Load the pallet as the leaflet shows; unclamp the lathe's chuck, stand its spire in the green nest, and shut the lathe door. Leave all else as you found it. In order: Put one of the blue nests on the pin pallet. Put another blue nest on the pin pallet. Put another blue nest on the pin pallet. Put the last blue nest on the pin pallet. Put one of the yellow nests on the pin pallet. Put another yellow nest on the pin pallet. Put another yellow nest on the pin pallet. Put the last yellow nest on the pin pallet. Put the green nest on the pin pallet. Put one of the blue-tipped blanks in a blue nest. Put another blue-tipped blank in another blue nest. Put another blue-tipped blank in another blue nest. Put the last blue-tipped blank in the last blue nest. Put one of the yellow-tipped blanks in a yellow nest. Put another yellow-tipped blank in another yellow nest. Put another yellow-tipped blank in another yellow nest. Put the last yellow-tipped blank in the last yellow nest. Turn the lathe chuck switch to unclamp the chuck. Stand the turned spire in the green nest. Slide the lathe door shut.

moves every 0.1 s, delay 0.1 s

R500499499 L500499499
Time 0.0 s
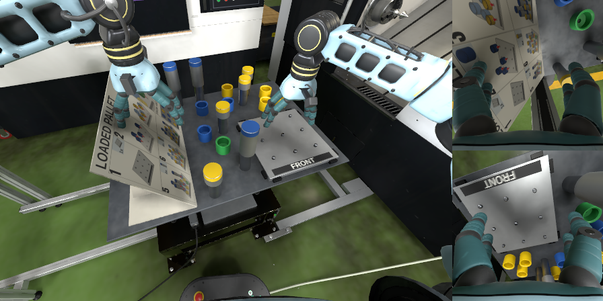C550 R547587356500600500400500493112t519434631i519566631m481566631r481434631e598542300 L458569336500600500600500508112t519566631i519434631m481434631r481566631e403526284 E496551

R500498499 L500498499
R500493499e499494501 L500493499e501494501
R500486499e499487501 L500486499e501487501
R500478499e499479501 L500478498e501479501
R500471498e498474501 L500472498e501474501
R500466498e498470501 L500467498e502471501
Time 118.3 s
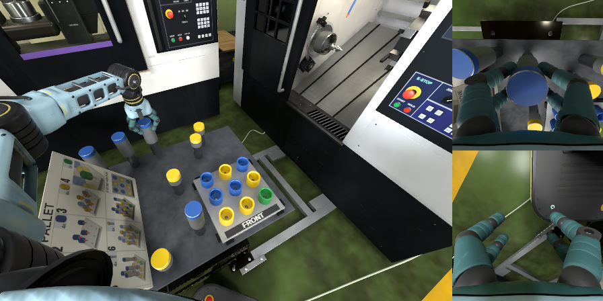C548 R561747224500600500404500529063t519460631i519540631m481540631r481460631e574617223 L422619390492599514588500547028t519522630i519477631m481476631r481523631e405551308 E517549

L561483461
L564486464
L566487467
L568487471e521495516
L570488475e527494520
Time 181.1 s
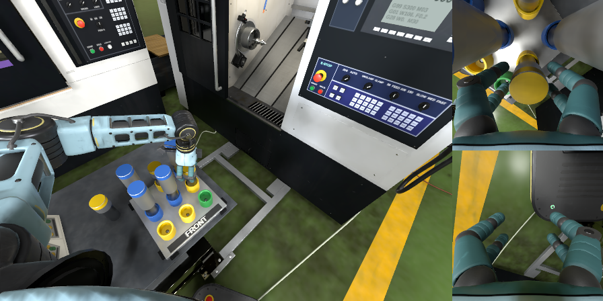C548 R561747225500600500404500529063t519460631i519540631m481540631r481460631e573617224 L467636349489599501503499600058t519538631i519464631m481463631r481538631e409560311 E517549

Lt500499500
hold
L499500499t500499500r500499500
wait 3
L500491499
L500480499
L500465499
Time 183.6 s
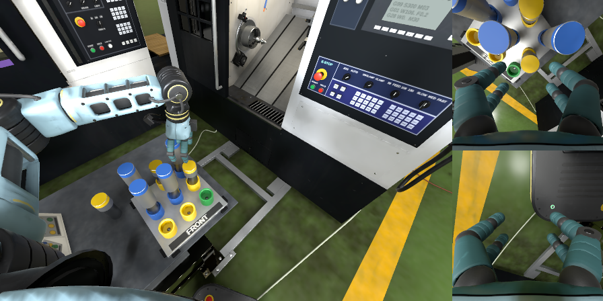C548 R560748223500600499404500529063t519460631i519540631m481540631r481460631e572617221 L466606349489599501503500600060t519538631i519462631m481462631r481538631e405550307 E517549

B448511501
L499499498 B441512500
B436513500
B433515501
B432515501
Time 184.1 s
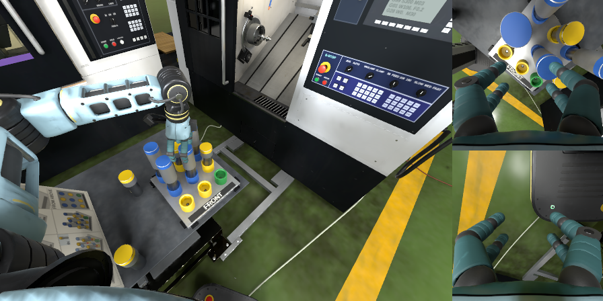C548 R561747224500600500404500529063t519460631i519540631m481540631r481460631e573617223 L466606349489599501502499600060t519538631i519462631m481462631r481538631e406550310 E517549

B433514501
B437513501
B442512501
B450511501
B459509500
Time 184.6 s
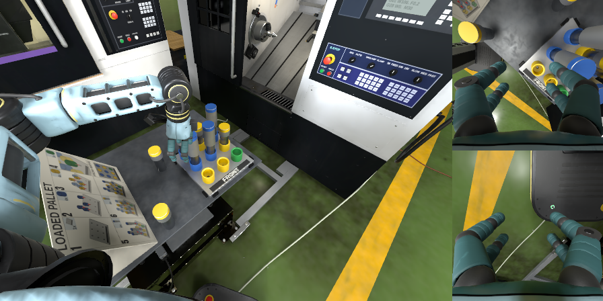C548 R561747225500600500404500529063t519460631i519540631m481540631r481460631e572617222 L467606350490599501503499600060t519538631i519462631m481462631r481538631e406550309 E517549

B469507500
B480504500
B491502501
hold
hold
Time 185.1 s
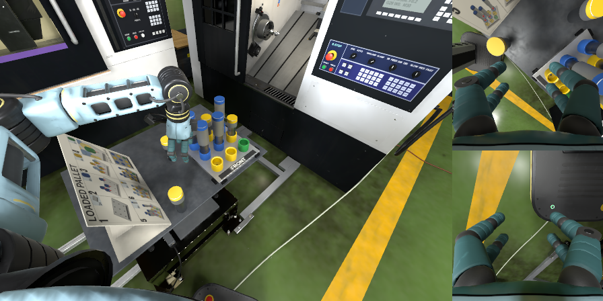C548 R561747226500600500404500529063t519460631i519540631m481540631r481460631e574617225 L467606350490599501503499600060t519538631i519462631m481462631r481538631e407551312 E517549

hold
hold
hold
hold
hold
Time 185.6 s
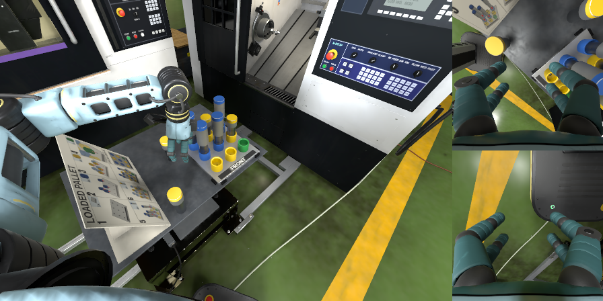C548 R561747225500600500404500529063t519460631i519540631m481540631r481460631e573617224 L467606349489599501503499600060t519538631i519462631m481462631r481538631e406550310 E517549

hold
L498506493500503500500
L494512484500507501500
L490520473500513502500
L486525465500518502500
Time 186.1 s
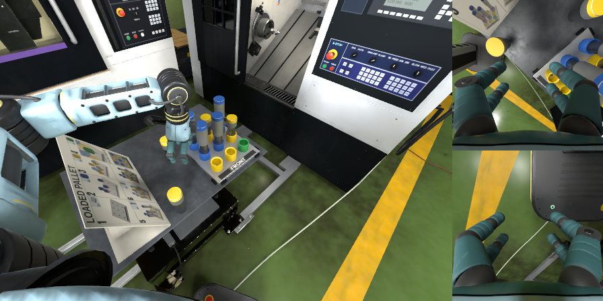C548 R561748224500600500404500529063t519460631i519540631m481540631r481460631e573617224 L466608348489599501505499600060t519538631i519462631m481462631r481538631e405551309 E517549

L484530460500521502500
L484532459500521502500
L485533462500519502500
L488532468500516502500
L492529477500512502500
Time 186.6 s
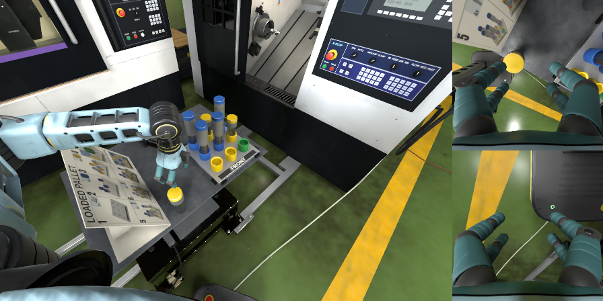C548 R561747225500600500404500529063t519460631i519540631m481540631r481460631e573617224 L460619334487599505531499595060t519538631i519462631m481462631r481538631e397554302 E517549

L495523486
L498514492
L499507496500501500500
hold
hold
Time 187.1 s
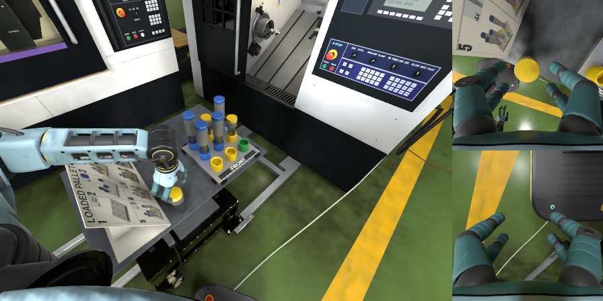C548 R561747225500600500404500529063t519460631i519540631m481540631r481460631e573617224 L458628328486599507541500591060t519538631i519462631m481462631r481538631e395556300 E517549

hold
L500507499499501500500
L500516499
L500527499
L500533499
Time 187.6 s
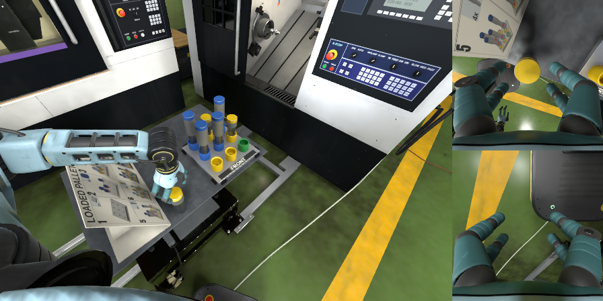C548 R561748225500600500404500529063t519460631i519540631m481540631r481460631e573617224 L458630328486599506542500591060t519538631i519462631m481462631r481538631e396557300 E517549

L500533499
L500528498
L500517498
L500508498
hold
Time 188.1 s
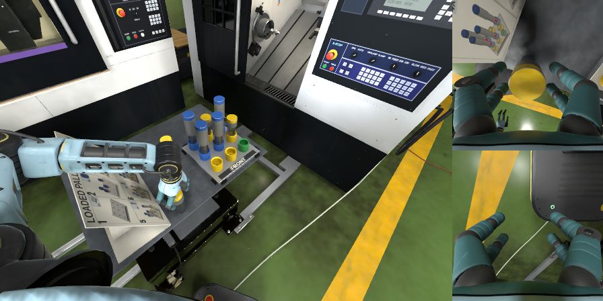C548 R561747225500600500404500529063t519460631i519540631m481540631r481460631e573617224 L458642328486599506542501591060t519538631i519462631m481462631r481538631e398561301 E517549

hold
hold
Lt500494500i500506500m500506500r500494500
Lt500488500i500512500m500512500r500488500
Lt500488500i500512500m500512500r500488500
Lt500488500i500512500m500512500r500488500
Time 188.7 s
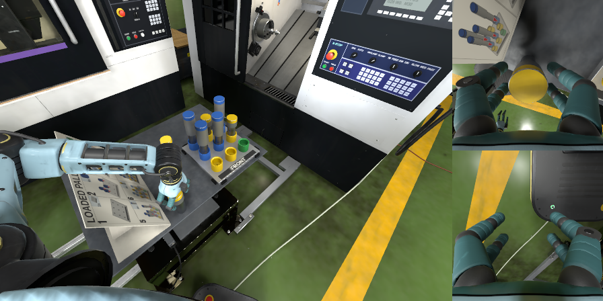C548 R561747225500600500404500529063t519460631i519540631m481540631r481460631e573617224 L458643328486599506542500591050t519533631i519467631m481466631r481534631e398561301 E517549

Lt500492500i500508500m500509500r500491500
Lt500493498i500511497m500512497r500488497
Lt500484493i500525489m500527489r500473489
Lt500475488i500538480m500539479r500461479
Lm500539479r500461479
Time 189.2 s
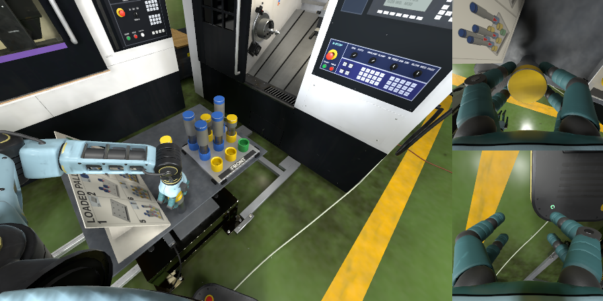C548 R561747225500600500404500529063t519460631i519540631m481540631r481460631e573617224 L458643328486599506542500591030t519523631i519477631m481475631r481525631e398561301 E517549

hold
hold
L500488499e499494500
L501475501e497490499
L507461508e500486503
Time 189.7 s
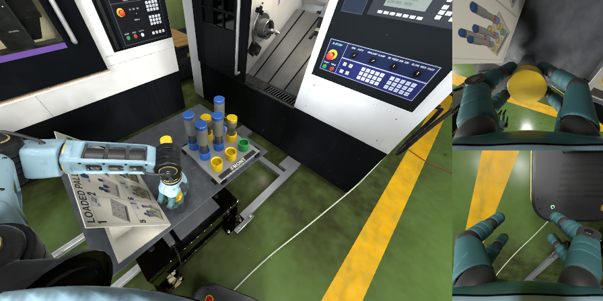C548 R561747225500600500404500529063t519460631i519540631m481540631r481460631e573617224 L457643328486599506542501591027t520521629i519478630m481476631r481524631e398561301 E517549

L514453517501501500500
L524456530500503500500
L532464542500504500500
L538473550500504499500
L540479554500504499500
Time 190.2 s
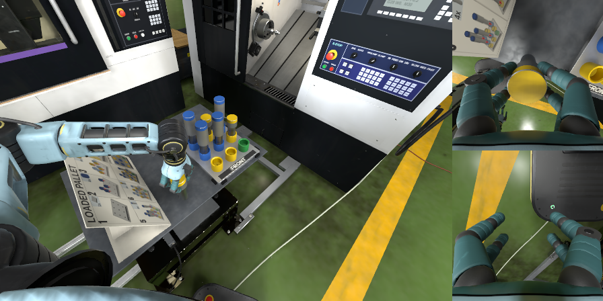C548 R561748225500600500404500529063t519460631i519540631m481540631r481460631e573617224 L463628336487599506544501590027t520521629i519478630m481476631r481524631e401557306 E517549

L541483554500504499500
L541485554501504499500
L541487554501504499500t499479491
L540490553501505499500
L536496548501504499500
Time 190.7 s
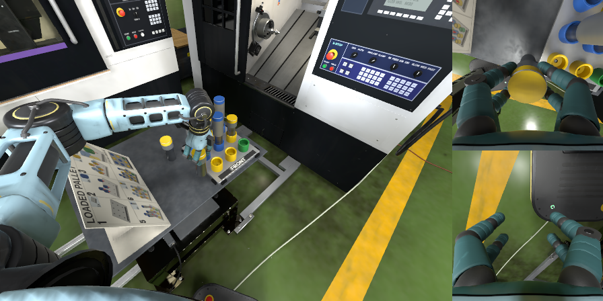C548 R561748224500600500404500529063t519460631i519540631m481540631r481460631e573617223 L477622356488599505548502588027t520521629i519478630m481476631r481524631e420556318 E517549

L531502541501504499500
L521508529
L513511517
L505509507
hold
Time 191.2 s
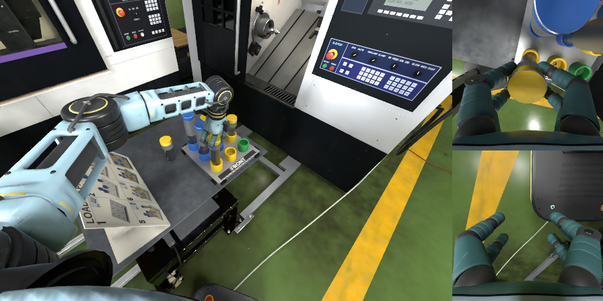C548 R560748224500600500404500529063t519460631i519540631m481540631r481460631e572617223 L490623373489599505553502585027t520521629i519478630m481476631r481524631e438558322 E517549

hold
L500499499
L500498499501500500500
hold
L500501499
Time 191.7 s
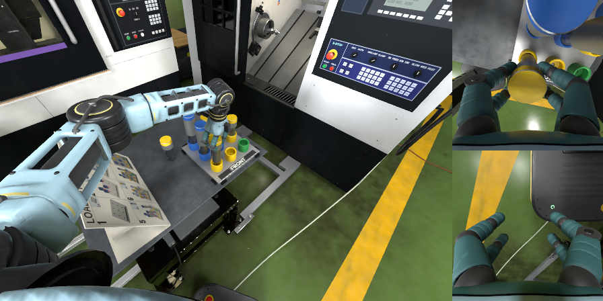C548 R561748224500600500404500529063t519460631i519540631m481540631r481460631e573617223 L491625375489599506553501585027t520521629i519478630m481476631r481524631e439559322 E517549

L500505499500500499500i501536481m501538479r501462479
L500511499
L500515499t498479492i501536481m501538479r501462479
L500517499i501536481m501538479r501462479
L500517499500500500500i501536481m501539479r501462479
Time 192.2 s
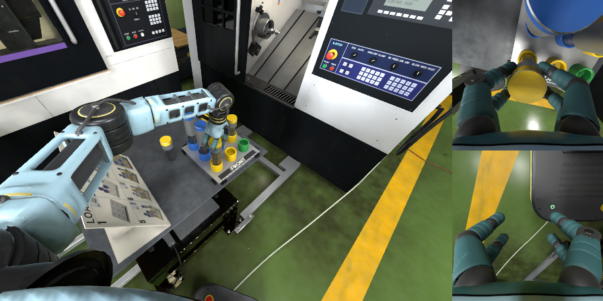C548 R561748224500600500404500529063t519460631i519540631m481540631r481460631e573617223 L491628375490599506553500585027t520521629i519478630m481476631r481524631e439560322 E517549

L500517498i501536481m501539479r501462479
L500517498i501535481m501539478r501462479
L500513499i501535481m501539478r501462479
Li501535481m501539478r501462479
Li501535481m501539478r501462479
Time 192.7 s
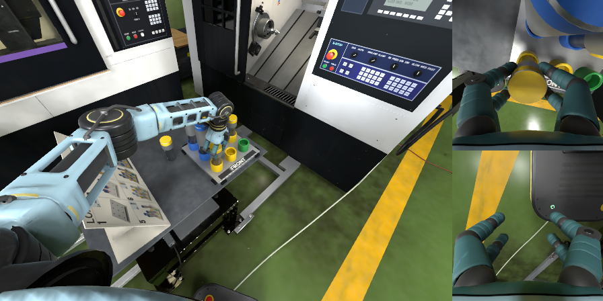C548 R561748224500600500404500529063t519460631i519540631m481540631r481460631e573617223 L491636375490599506553501585027t519521630i519478630m481476631r481524631e441564322 E517549

Li501535481m501538479r501462479
Li501535481m501538479r501462479
Li501535481m501538479r501462479
L500502498t499484494i501527488m501530486r501470486
Lt500494498i500510497m500511497r500489497
L500501499t500501500i500499500m500499500r500501500
Lt500503500i500497500m500497500r500503500
Lt500504500i500495500m500495500r500504500
Lt499515501i500486501m500487500r500513500
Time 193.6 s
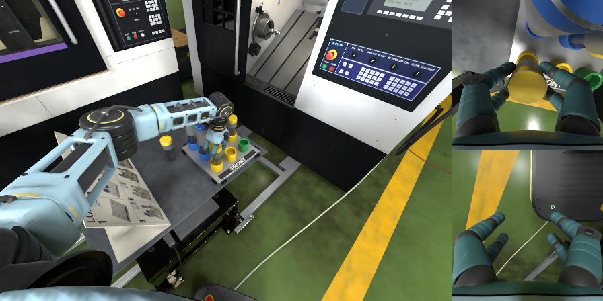C548 R561748225500600500404500529063t519460631i519540631m481540631r481460631e572617224 L491636376490599506553500585033t519524630i519475630m481473631r481527631e441564322 E517549

Lt499516501i500484501m500486500
Lt499510501i500489501m500491500r500508500
Li500496500m500497500
Lt500499500
L500497499i500501500m500501500
L499487499
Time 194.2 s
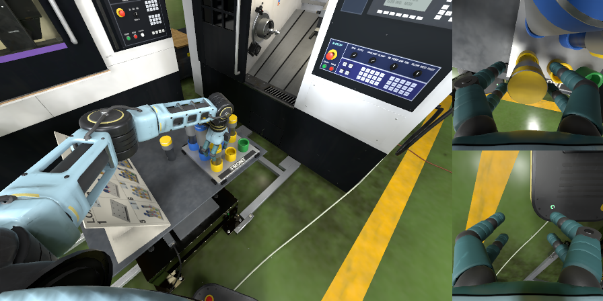C548 R561748224500600500404500529063t519460631i519540631m481540631r481460631e573617224 L491637375490599506553500585061t518539631i519461631m481461631r481538631e441564322 E517549

L499473498
L496455498e488477502
L491442496500501501500
L481437495501503502500
L469439493501504502500
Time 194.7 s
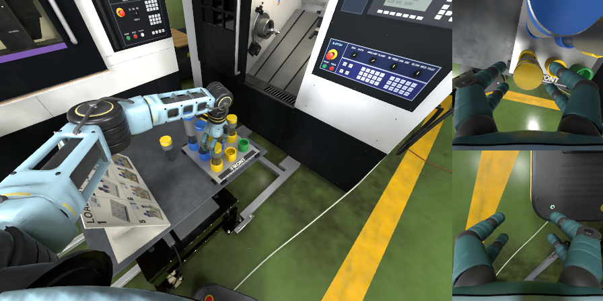C548 R560748224500600500404500529063t519460631i519540631m481540631r481460631e573617223 L490625375490599506553500585060t518538631i519462631m481462631r481538631e438558322 E517549

L454452494502506503500
L441468495502507504500
L433489501503508505500
L431506506503509506500
L433519514503509506500
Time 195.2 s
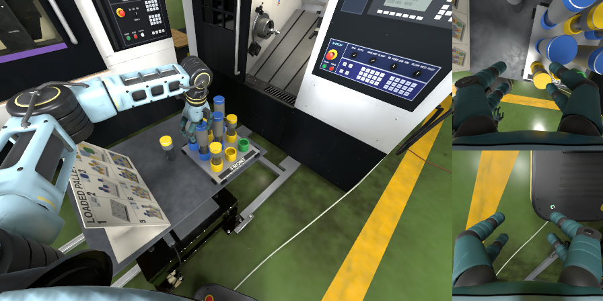C548 R561748224500600500404500529063t519460631i519540631m481540631r481460631e573617224 L473608374487599511560499580060t518538631i519462631m481462631r481538631e421550319 E517549

L436526520503509506500
L441529526504508505500
L445531530504508504500
L453531531504507504500
L461530529504506503500
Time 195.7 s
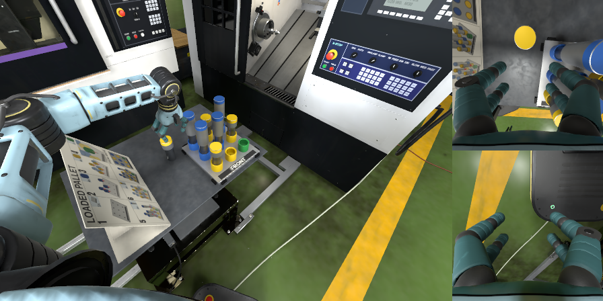C548 R561747224500600500404500529063t519460631i519540631m481540631r481460631e573617224 L447617382482597517569500572060t518538631i519462631m481462631r481538631e411553313 E517549

L473527522503504503500
L484522514503503502500
L493514507
hold
L499502500
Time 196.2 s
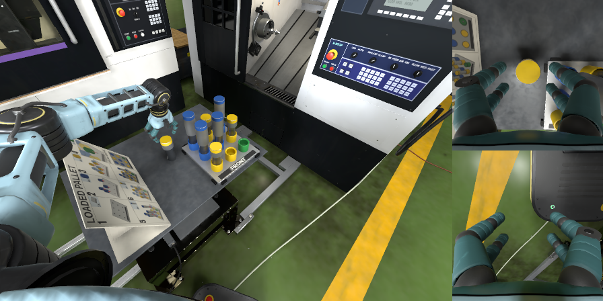C548 R561747224500600500404500529063t519460631i519540631m481540631r481460631e573617223 L436627391480596521573501568060t518538631i519462631m481462631r481538631e412557313 E517549

L500500499
hold
hold
L501507499
L501515499
L501527498
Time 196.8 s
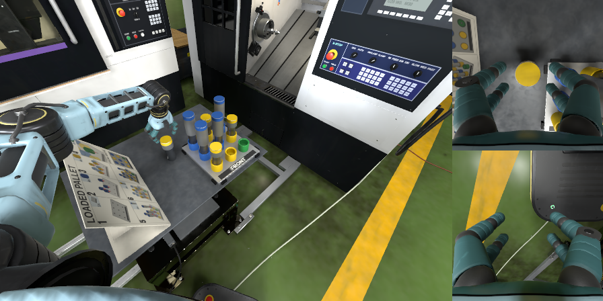C548 R561747224500600500404500529063t519460631i519540631m481540631r481460631e573617224 L436629392480596522573500568060t518538631i519462631m481462631r481538631e412558314 E517549

L501533498
L501533498
L500527499
L500516499
L500508499
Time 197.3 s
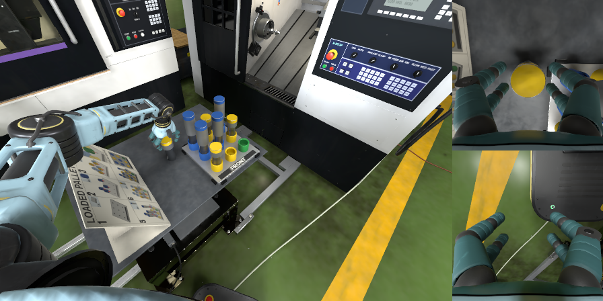C548 R561747224500600500404500529063t519460631i519540631m481540631r481460631e573617224 L436640391480596521573500568060t518538631i519462631m481462631r481538631e415563315 E517549

hold
hold
hold
Lt500494500i500506500m500506500r500494500
Lt500488500i500512500m500512500r500488500
Lt500488500i500512500m500512500r500488500
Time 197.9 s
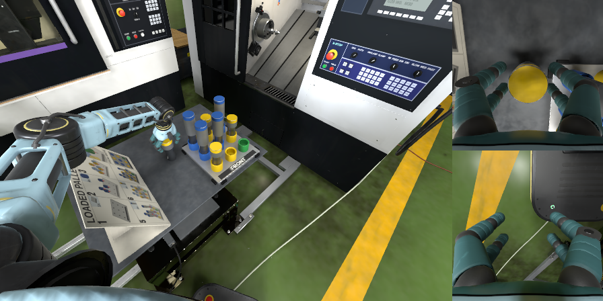C548 R561747224500600500404500529063t519460631i519540631m481540631r481460631e573617224 L436643392480596522573500568058t518537631i519463631m481463631r481537631e416564315 E517549

Lt500488500i500512500m500512500r500488500
Li500508500m500509500r500492500
Lt500494498i500511497m500511497r500488497
Lt500487495i500522491m500524491r500476491
Lt500483493i500528488m500530488r500471488
Li500526489m500529488
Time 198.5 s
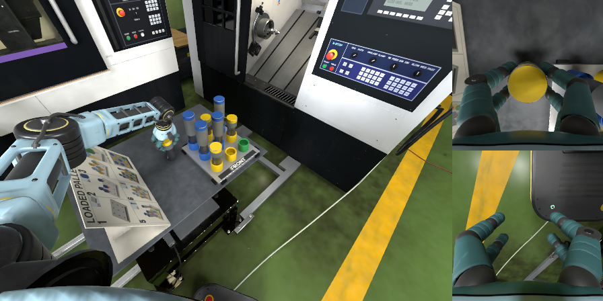C548 R561747224500600500404500529063t519460631i519540631m481540631r481460631e573617223 L436643391480596522573500568030t519523630i519477631m481474631r481525631e416564315 E517549

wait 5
L501497499
hold
hold
hold
L500486498
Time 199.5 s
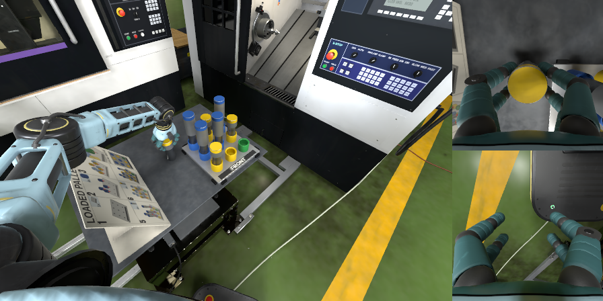C548 R561747224500600500404500529063t519460631i519540631m481540631r481460631e573617223 L436643391480596521573500568028t519522630i519477631m481475631r481525631e416564314 E517549

L501474497e493486499
L507458490501502500500t499484494i500527488m500530487r500470487
L515449480500505500500t499482493i500530486m500534484r500466484
L525447469500509500500t499479491i500534483m500537481r500463481
L533451462499512500500t500478490i500535481m500539479r500461479
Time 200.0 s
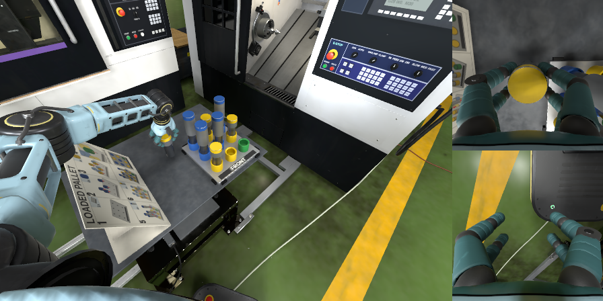C548 R561747224500600500404500529063t519460631i519540631m481540631r481460631e573617223 L438633389480595523575500567028t519522630i519478630m481475631r481525631e412558313 E517549

L539455458499515499500t500478491
L543457459498516499500
L547457462498518499500
L550457467498519500500
L553457474499520500500
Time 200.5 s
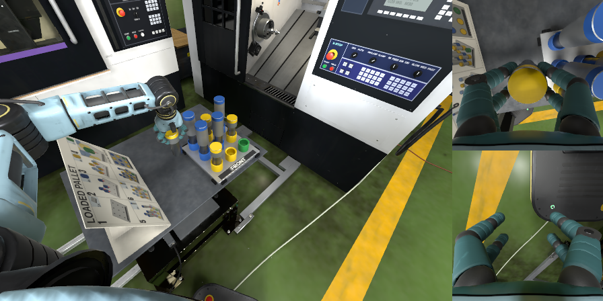C548 R561748224500600500404500529063t519460631i519540631m481540631r481460631e573617223 L453615375486596525586499551027t520521629i519478630m481475631r481525631e405552309 E517549

L555456481499520500500
L558456490499521500500e527484517
L559458499498522500500e535484520
L560464509498522500500e542485521
L561472518499522499500e548489521
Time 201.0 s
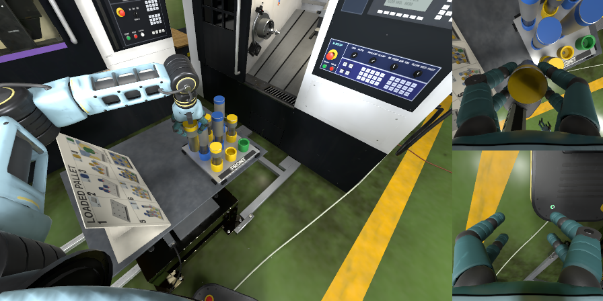C548 R561747224500600500404500529063t519460631i519540631m481540631r481460631e573617223 L472600369492596527596500528027t520521629i519478630m481475631r481525631e413547314 E517549

L560485528499522499500e555494520
L556499534500521499500
L549518536500518500500
L541534534501515500500
L530548528501511499500t499480492i501534482m501539479r501461479
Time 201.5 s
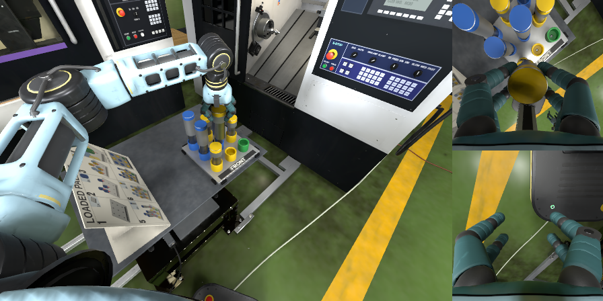C548 R561747224500600500404500529063t519460631i519540631m481540631r481460631e573617223 L497595380501597525600500495027t520521629i519478630m481475631r481525631e434545322 E517549

L521556521501508499500
L512557513501505499500
L506552506
L502541502
L500531500
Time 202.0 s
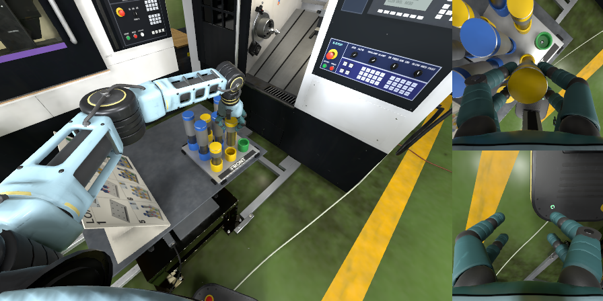C548 R560747224500600500404500529063t519460631i519540631m481540631r481460631e573617223 L506616389504597524599500484027t519521629i519478630m481475631r481525631e448555323 E517549

L499518499
L499508498501500500500
Li501534482m501539479r501461479
Li501534482m501539478r501461478
Li501534482m501539478r501461478
